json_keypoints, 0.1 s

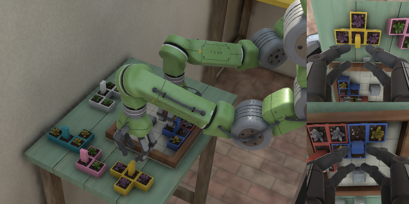R 398 36 77, -1 0 -100, 21 98 0, 29, tips 19 -23 147, 18 23 147, -18 12 147, -18 -13 146. L 450 233 103, 0 0 -100, 98 -21 0, 25, tips 18 21 147, 18 -21 147, -18 -21 147, -18 21 147. Base. Camera 162 1021 1005, 22 -73 -65, -95 -31 3
{"right": {"points": [399.2, 36.1, 197.3, 392.4, 12.2, 77.3, 403.0, 60.5, 77.3], "thumb": [18.7, -22.6, 146.6], "index": [18.4, 22.9, 146.5], "middle": [-18.4, 12.2, 146.6], "ring": [-18.4, -13.0, 146.4]}, "left": {"points": [449.6, 233.3, 223.4, 471.7, 228.4, 103.4, 427.4, 238.0, 103.4], "thumb": [18.4, 20.7, 146.7], "index": [18.4, -20.7, 146.8], "middle": [-18.4, -20.7, 146.8], "ring": [-18.4, 20.7, 146.8]}, "base": [0.0, 0.0, 0.000]}

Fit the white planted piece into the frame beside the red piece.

{"right": {"points": [415.1, 30.2, 223.6, 409.1, 0.8, 103.7, 421.3, 58.9, 103.5], "thumb": [18.7, -26.5, 146.5], "index": [18.4, 27.5, 146.5], "middle": [-18.4, 25.8, 146.7], "ring": [-18.4, -25.4, 146.4]}, "left": {"points": [449.6, 233.3, 223.4, 471.7, 228.5, 103.4, 427.2, 238.0, 103.4], "index": [18.4, -21.0, 146.9], "middle": [-18.4, -21.0, 146.9], "ring": [-18.4, 21.1, 146.9]}}
